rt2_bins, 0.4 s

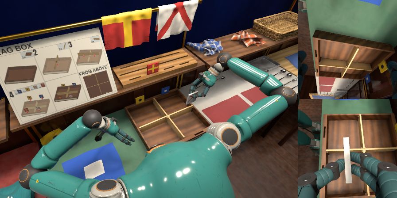R 359 -355 1079, 6 55 -83, 100 -1 7, 2, tips 0 -9 144, 12 9 146, -12 9 146. L 360 76 1024, 15 -49 -86, 98 21 5, 126, tips 0 75 145, 12 -74 147, -12 -74 147. Base. Camera -166 224 1795, 61 -34 -71, -48 -88 2

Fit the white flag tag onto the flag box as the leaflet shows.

0 108 122 77 128 131 128 255 128 128 128 128 128 128 128 128 128 128 128 128 128 128 128 0 128 128 128 128 128 128 128 128 128 128 128 128
